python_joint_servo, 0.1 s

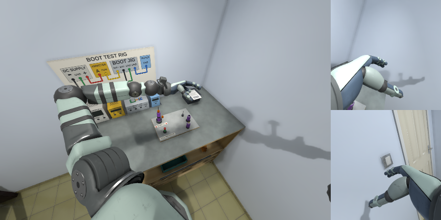R joints 164 -6 5 137 58 26 128, 492 -353 394, 94 -12 -31, -9 -99 12, 78, tips 13 -7 104, 20 82 105, 5 86 105, -8 34 56. L joints 140 79 35 118 -2 -12 -8, 508 197 350, 11 -97 -22, -99 -9 -8, 78, tips 13 7 104, 20 -82 105, 5 -85 105, -9 -34 56. Torso joints 736. Base. Head 39 47. Camera 115 52 668, 53 43 -74, 63 -78 0
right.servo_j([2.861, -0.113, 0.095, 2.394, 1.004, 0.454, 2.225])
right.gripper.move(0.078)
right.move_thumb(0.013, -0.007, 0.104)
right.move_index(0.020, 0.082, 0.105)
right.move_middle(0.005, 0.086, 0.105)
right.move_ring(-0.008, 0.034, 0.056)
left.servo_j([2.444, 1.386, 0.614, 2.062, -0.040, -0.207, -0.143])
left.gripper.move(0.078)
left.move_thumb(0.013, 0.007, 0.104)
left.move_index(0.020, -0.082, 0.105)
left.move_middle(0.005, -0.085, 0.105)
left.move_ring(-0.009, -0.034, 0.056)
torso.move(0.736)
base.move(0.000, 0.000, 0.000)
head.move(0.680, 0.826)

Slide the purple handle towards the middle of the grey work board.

right.servo_j([2.809, -0.143, 0.134, 2.399, 0.996, 0.506, 2.258])
right.gripper.move(0.060)
right.move_thumb(0.013, 0.004, 0.105)
right.move_index(0.020, 0.071, 0.105)
right.move_middle(0.005, 0.075, 0.105)
left.servo_j([2.451, 1.354, 0.598, 2.051, 0.008, -0.173, -0.198])
left.gripper.move(0.059)
left.move_thumb(0.013, -0.004, 0.104)
left.move_index(0.020, -0.071, 0.105)
left.move_middle(0.005, -0.074, 0.105)
left.move_ring(-0.009, -0.034, 0.055)
head.move(0.678, 0.827)
